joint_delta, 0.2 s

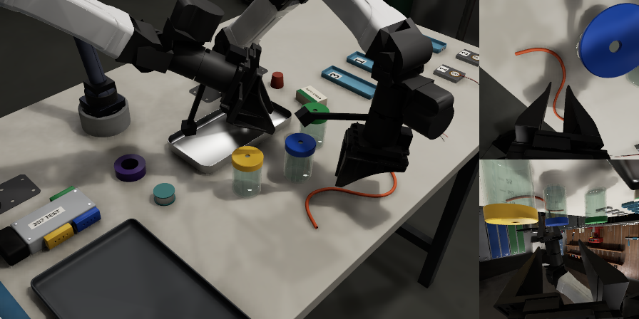R joints 63 12 114 -11 110 2, 336 122 125, 69 60 -40, -69 72 -11, 68. L joints 9 42 68 70 81 46, 464 177 40, -1 -15 -99, -60 79 -12, 28. Camera 828 -450 669, -53 55 -65, 71 71 1

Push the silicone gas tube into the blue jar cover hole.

L500503500500500500501
